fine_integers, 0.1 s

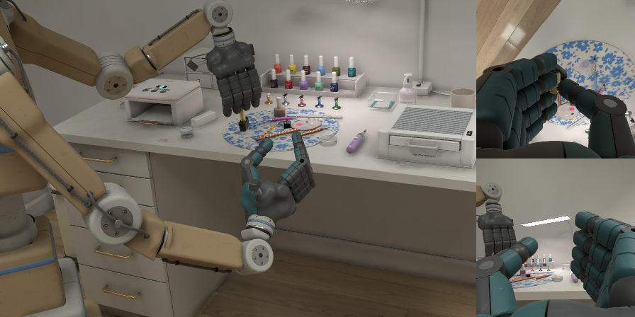R 635 -74 131, 55 58 60, 75 -66 -5, 54, tips 0 -42 180, 43 38 183, 14 38 183, -14 38 183, -43 38 183. L 659 309 129, 14 1 -99, 1 100 1, 0, tips 0 17 178, 43 -8 183, 14 -8 183, -14 -8 183, -43 -8 183. Camera 142 -1369 719, 26 88 -40, 94 -32 -9
63547,-7413,13100,-10688,-4236,-20683,5384,0,-4161,18015,4273,3804,18348,1425,3803,18348,-1424,3804,18348,-4273,3804,18348,65933,30867,12915,148,29974,170,0,0,1713,17847,4273,-838,18262,1424,-840,18263,-1424,-839,18262,-4273,-836,18261

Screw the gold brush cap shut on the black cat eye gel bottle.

63529,-7409,13085,-10672,-4245,-20689,5392,0,-4196,18053,4273,3769,18337,1424,3822,18344,-1424,3769,18337,-4273,3769,18337,66036,30838,10161,152,30968,67,0,0,1041,17571,4273,-565,18155,1424,-569,18157,-1424,-565,18155,-4273,-564,18155
